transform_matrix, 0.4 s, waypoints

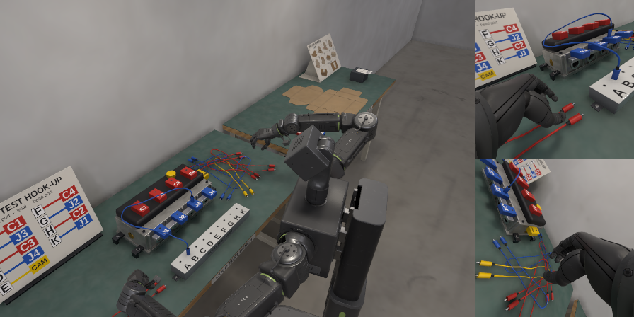R 381 -429 238, 30 -12 -95, 92 29 26, 25, tips 12 20 104, 18 58 106, 3 58 106, -10 59 102, -23 60 92. L 529 278 78, -16 -49 -85, -88 46 -10, 14, tips 13 -21 104, 12 -58 106, 6 -37 62, -8 -34 55, -18 -33 50. Base. Camera -24 873 1137, 30 -76 -58, -93 -37 1
right matrix: -0.242 0.922 0.301 0.381 0.950 0.289 -0.121 -0.429 -0.198 0.257 -0.946 0.238; gripper: 0.025; thumb: 0.012 0.020 0.104; index: 0.018 0.058 0.106; middle: 0.003 0.058 0.106; ring: -0.010 0.059 0.102; little: -0.023 0.060 0.092
left matrix: -0.444 -0.881 -0.165 0.529 -0.737 0.463 -0.493 0.278 0.510 -0.098 -0.854 0.078; gripper: 0.014; thumb: 0.013 -0.021 0.104; index: 0.012 -0.058 0.106; middle: 0.006 -0.037 0.062; ring: -0.008 -0.034 0.055; little: -0.018 -0.033 0.050
base: 0.000 0.000 0.000

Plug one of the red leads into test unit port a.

right matrix: -0.242 0.922 0.302 0.381 0.950 0.288 -0.120 -0.429 -0.197 0.258 -0.946 0.238; gripper: 0.026; thumb: 0.012 0.020 0.105; ring: -0.010 0.058 0.102
left matrix: -0.310 -0.924 -0.225 0.529 -0.746 0.383 -0.545 0.288 0.590 -0.001 -0.808 0.053; thumb: 0.013 -0.020 0.104; index: 0.012 -0.058 0.105; little: -0.018 -0.033 0.049
